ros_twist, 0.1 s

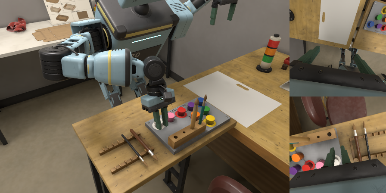R 571 -207 82, 30 -1 -95, 0 -100 1, 20. L 366 285 316, 0 0 -100, 0 -100 0, 110. Base. Camera 990 -563 610, -67 45 -59, 56 83 0

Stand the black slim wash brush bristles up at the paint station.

right_twist: {linear: {x: -0.016, y: -0.105, z: -0.019}, angular: {x: -0.05, y: 0.73, z: 0.04}}
right_gripper: {position: 0.020}
left_twist: {linear: {x: 0.000, y: 0.000, z: 0.000}, angular: {x: 0.00, y: 0.00, z: 0.00}}
left_gripper: {position: 0.110}
cmd_vel: {linear: {x: 0.000, y: 0.000}, angular: {z: 0.00}}
